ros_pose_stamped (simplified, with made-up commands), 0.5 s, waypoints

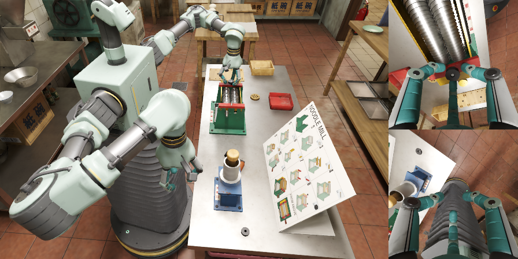R 347 -327 312, 0 0 -100, -98 -22 0, 42, tips 0 -29 146, 25 15 147, -25 15 146. L 386 390 180, 0 1 -100, -94 -34 0, 36, tips 0 26 146, 23 -13 146, -22 -13 146. Base. Camera 502 -679 853, -21 69 -69, 96 26 -3
right_pose: {position: {x: 0.3470, y: -0.3269, z: 0.3122}, orientation: {x: -0.781, y: 0.624, z: 0.000, w: 0.001}}
right_gripper: {position: 0.0425}
right_thumb: {thumb_x: 0.0000, thumb_y: -0.0291, thumb_z: 0.1463}
right_index: {index_x: 0.0252, index_y: 0.0147, index_z: 0.1467}
right_middle: {middle_x: -0.0254, middle_y: 0.0149, middle_z: 0.1463}
left_pose: {position: {x: 0.3856, y: 0.3897, z: 0.1799}, orientation: {x: -0.819, y: 0.574, z: 0.002, w: 0.002}}
left_gripper: {position: 0.0361}
left_thumb: {thumb_x: 0.0000, thumb_y: 0.0261, thumb_z: 0.1465}
left_index: {index_x: 0.0228, index_y: -0.0127, index_z: 0.1464}
left_middle: {middle_x: -0.0223, middle_y: -0.0133, middle_z: 0.1463}
base: {forward: 0.0000, left: 0.0000, turn_left: 0.000}

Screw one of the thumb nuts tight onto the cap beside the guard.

right_pose: {position: {x: 0.3470, y: -0.3270, z: 0.3122}, orientation: {x: -0.781, y: 0.624, z: 0.000, w: 0.001}}
right_gripper: {position: 0.0422}
right_thumb: {thumb_x: 0.0000, thumb_y: -0.0296, thumb_z: 0.1462}
right_index: {index_x: 0.0251, index_y: 0.0147, index_z: 0.1467}
right_middle: {middle_x: -0.0252, middle_y: 0.0146, middle_z: 0.1462}
left_pose: {position: {x: 0.3859, y: 0.3899, z: 0.1805}, orientation: {x: -0.998, y: -0.062, z: -0.001, w: 0.004}}
left_gripper: {position: 0.0364}
left_thumb: {thumb_x: 0.0000, thumb_y: 0.0259, thumb_z: 0.1466}
left_index: {index_x: 0.0229, index_y: -0.0123, index_z: 0.1464}
left_middle: {middle_x: -0.0231, middle_y: -0.0132, middle_z: 0.1463}
base: {forward: 0.0001, left: 0.0000, turn_left: 0.000}
